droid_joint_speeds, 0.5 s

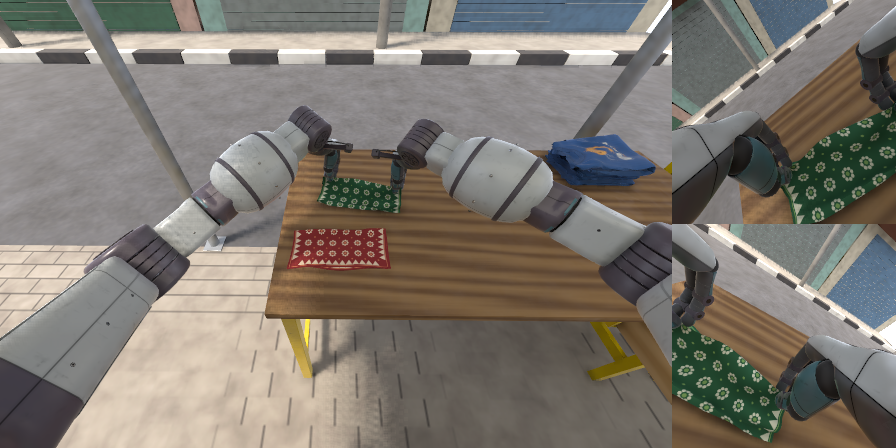R joints 85 40 -67 91 36 -74 61, 856 -191 870, -1 0 -100, 98 -18 -1, 0, tips 23 51 152, 30 71 154, 6 69 153. L joints 81 19 -53 78 33 -71 32, 904 19 877, 0 0 -100, -98 22 0, 0, tips 22 -53 151, 30 -70 153, 6 -67 152. Torso joints 459. Base. Head 0 48. Camera 205 0 1416, 67 0 -74, 0 -100 0

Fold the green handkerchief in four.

[0.03, 0.02, -0.03, 0.04, 0.02, -0.02, 0.03, 1.00, 0.000, 0.000, 0.000, 0.000, 0.000, 0.000, 0.000, 0.000, 0.000, -0.01, 0.02, 0.01, 0.05, 0.00, -0.03, 0.02, 1.00, 0.000, 0.000, 0.000, 0.000, 0.000, 0.000, 0.000, 0.000, 0.000, 0.000, 0.000, 0.000, 0.000, 0.00, 0.00]
